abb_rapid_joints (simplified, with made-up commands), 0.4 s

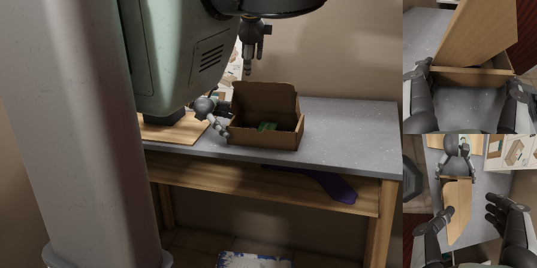R joints 95 5 -98 83 -68 -6 148, 587 98 254, 26 21 -94, 90 31 31, 60, tips 0 -39 145, 23 38 147, 0 38 147, -23 37 146. L joints 58 45 -104 67 -5 40 138, 579 159 40, 19 -86 -48, -98 -21 -1, 126, tips 0 79 143, 23 -73 146, 0 -71 145, -23 -71 146. Torso joints 839. Base. Camera -403 -446 594, 71 54 -45, 56 -82 -9
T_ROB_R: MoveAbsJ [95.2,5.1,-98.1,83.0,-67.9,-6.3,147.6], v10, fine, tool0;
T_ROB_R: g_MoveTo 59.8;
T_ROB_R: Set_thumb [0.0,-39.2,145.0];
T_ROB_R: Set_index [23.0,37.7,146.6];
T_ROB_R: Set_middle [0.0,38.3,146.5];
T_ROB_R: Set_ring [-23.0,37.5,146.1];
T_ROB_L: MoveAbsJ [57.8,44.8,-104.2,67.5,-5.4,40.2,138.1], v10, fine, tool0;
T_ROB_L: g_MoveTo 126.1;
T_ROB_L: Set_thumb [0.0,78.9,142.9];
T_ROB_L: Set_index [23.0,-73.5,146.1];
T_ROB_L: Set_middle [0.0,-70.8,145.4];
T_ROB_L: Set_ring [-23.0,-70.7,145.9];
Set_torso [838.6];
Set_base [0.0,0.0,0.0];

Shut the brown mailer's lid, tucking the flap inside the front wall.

T_ROB_R: MoveAbsJ [90.8,4.5,-99.6,79.9,-65.9,-7.3,144.9], v100, fine, tool0;
T_ROB_R: g_MoveTo 59.4;
T_ROB_R: Set_thumb [0.0,-39.3,145.1];
T_ROB_R: Set_index [23.0,38.0,146.6];
T_ROB_R: Set_middle [0.0,37.6,146.5];
T_ROB_R: Set_ring [-23.0,37.4,146.2];
T_ROB_L: MoveAbsJ [57.0,43.8,-104.1,65.8,-5.0,40.7,138.2], v20, fine, tool0;
T_ROB_L: g_MoveTo 117.1;
T_ROB_L: Set_thumb [0.0,48.5,151.8];
T_ROB_L: Set_index [23.0,-65.2,149.0];
T_ROB_L: Set_middle [0.0,-52.9,149.4];
T_ROB_L: Set_ring [-23.0,-51.8,149.9];
Set_torso [846.3];
Set_base [-0.1,0.0,0.0];
